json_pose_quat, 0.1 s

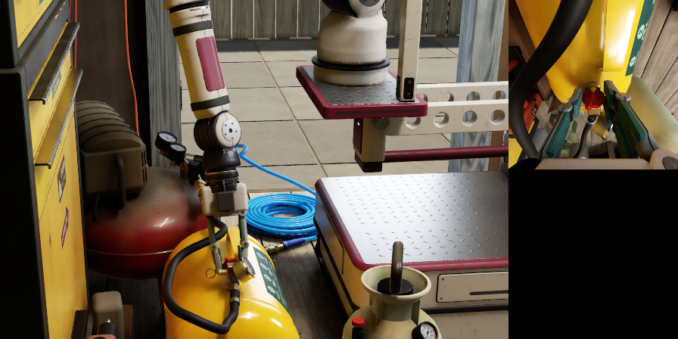R 663 347 304, -7 34 -94, -100 -1 7, 32. Camera 781 1772 1015, -11 -93 -34, -99 11 0
{"arm": {"position": [0.663, 0.347, 0.304], "rotation": [0.098, -0.695, 0.697, 0.147], "gripper": 0.032}}

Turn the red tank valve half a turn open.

{"arm": {"position": [0.662, 0.348, 0.305], "rotation": [0.153, -0.707, 0.684, 0.095], "gripper": 0.024}}
